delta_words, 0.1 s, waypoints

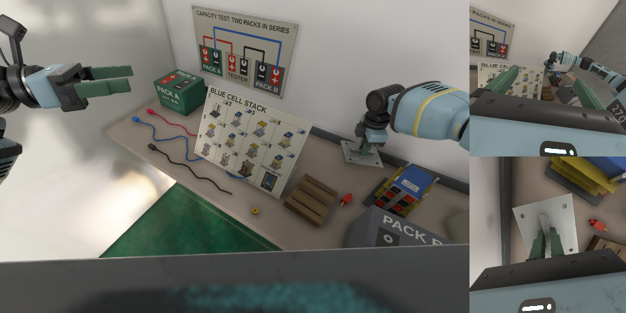R 460 514 475, 18 98 -3, -18 1 -98, 11. L -208 180 353, 93 7 35, 36 -23 -90, 110. Base. Camera 635, 0 76 66, 100 0 0

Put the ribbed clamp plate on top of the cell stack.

R right 27 up 53 away 6 ccw 13 tipleft 1 close 5 L near 1 tipaway 0 B500500500
